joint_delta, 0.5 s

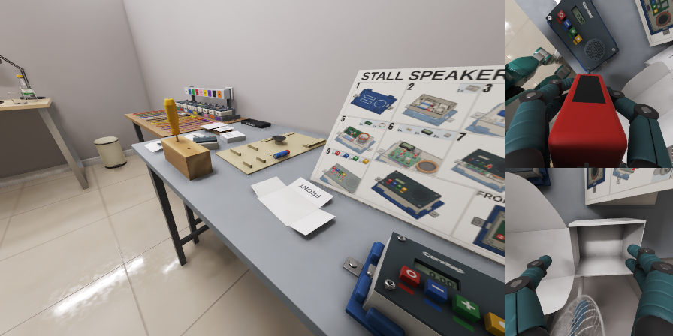R joints 92 78 -83 94 -79 82 -135, 483 -345 167, 0 1 -100, 98 -19 0, 112, tips 0 -65 145, 12 64 146, -12 64 146. L joints 113 12 -76 87 -78 86 48, 317 -156 197, 0 0 -100, 64 -77 0, 35, tips 0 26 145, 12 -26 146, -12 -26 146. Torso joints 482. Base. Head 35 28. Camera 183 52 245, 72 51 -47, 57 -82 0

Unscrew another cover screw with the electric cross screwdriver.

R500500500500500500500501t500500500i500500500m500500500 L509470504321506534357485t500464482i500532487m500532487
